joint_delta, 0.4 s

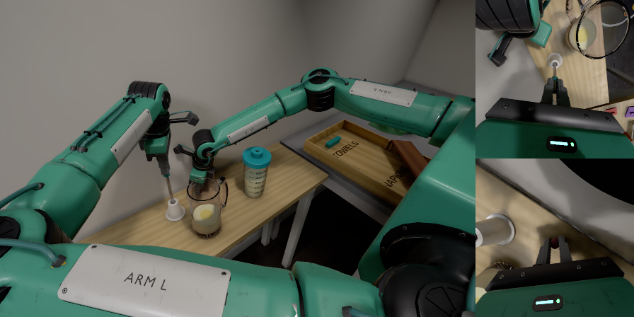R joints 89 -4 -116 62 -85 56 -152, 670 123 17, 16 13 -98, 63 -78 0, 17. L joints 91 42 -88 93 91 -93 -74, 636 234 201, 0 0 -100, -83 56 0, 8. Torso joints 605. Base. Camera 144 412 641, 57 -52 -64, -66 -75 2

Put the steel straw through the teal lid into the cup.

R538521510541514517509492 L527496519494521463500492 T506 B500500500
